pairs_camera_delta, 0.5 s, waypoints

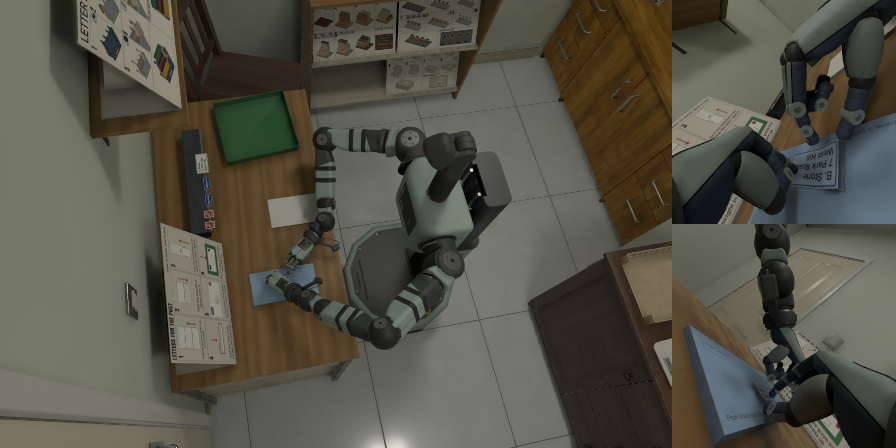R -153 157 1803, -49 76 43, -39 24 -89, 9, tips 12 23 105, 13 53 106, 5 37 62, -8 33 56. L -212 195 1798, -35 15 92, 73 66 17, 0, tips 18 -37 68, 15 -39 104, 5 -37 63, -8 -34 55. Base. Camera 2589, 7 -37 -93

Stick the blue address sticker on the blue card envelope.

R: position x=+11 y=-58 z=-16 rotation rx=-1.9 ry=+3.1 rz=+10.1 grip=+1 thumb thumb_x=+1 thumb_y=+1 thumb_z=+0 index index_x=+1 index_y=+0 index_z=+0 middle middle_x=+0 middle_y=+0 middle_z=+0 ring ring_x=+0 ring_y=+1 ring_z=-1 | L: position x=+1 y=-1 z=-4 rotation rx=-0.4 ry=+0.5 rz=-0.2 thumb thumb_x=+0 thumb_y=+0 thumb_z=+1 index index_x=-1 index_y=-6 index_z=+1 middle middle_x=+0 middle_y=+0 middle_z=+0 ring ring_x=+0 ring_y=+0 ring_z=+0 | base forward=+0 left=+0 turn_left=+0.0
